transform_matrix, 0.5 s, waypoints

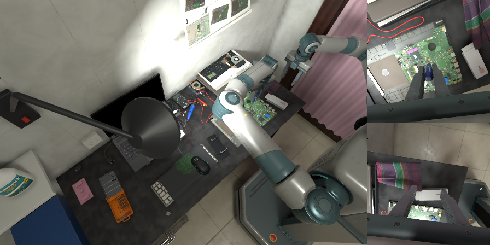R 497 -349 148, 0 0 -100, -100 1 0, 61. L 552 -135 118, 0 0 -100, -26 -97 0, 19. Base. Camera 252 577 1131, 39 -27 -88, -65 -76 -5
right matrix: -0.009 -1.000 0.000 0.497 -1.000 0.009 0.004 -0.349 -0.004 0.001 -1.000 0.148; gripper: 0.061
left matrix: 0.966 -0.260 -0.005 0.552 -0.260 -0.966 0.001 -0.135 -0.005 0.000 -1.000 0.118; gripper: 0.019
base: 0.000 0.000 0.000

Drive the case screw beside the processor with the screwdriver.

right matrix: -0.009 -1.000 -0.001 0.497 -1.000 0.009 0.004 -0.349 -0.004 0.001 -1.000 0.147
left matrix: 0.449 -0.894 -0.002 0.551 -0.894 -0.449 0.003 -0.137 -0.003 0.000 -1.000 0.115; gripper: 0.000
